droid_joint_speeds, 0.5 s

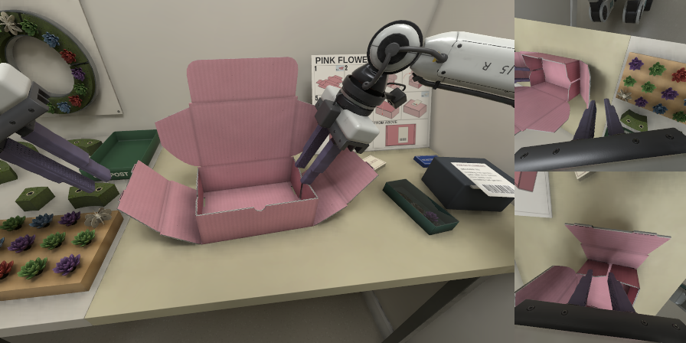R joints 113 51 -99 100 -71 75 -42, 508 -183 80, 20 30 -93, -98 3 -20, 36. L joints 113 61 -87 108 -71 81 -111, 472 204 140, 29 -36 -89, -25 87 -43, 20. Torso joints 239. Base. Head -10 37. Camera 153 -14 362, 79 -14 -60, -17 -98 0

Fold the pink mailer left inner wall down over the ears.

[0.00, 0.00, 0.00, 0.00, 0.00, 0.00, 0.00, 0.70, -0.13, 0.08, 0.00, 0.05, -0.01, -0.16, -0.07, 0.84, 0.000, 0.000, 0.000, 0.000, 0.00, 0.00]
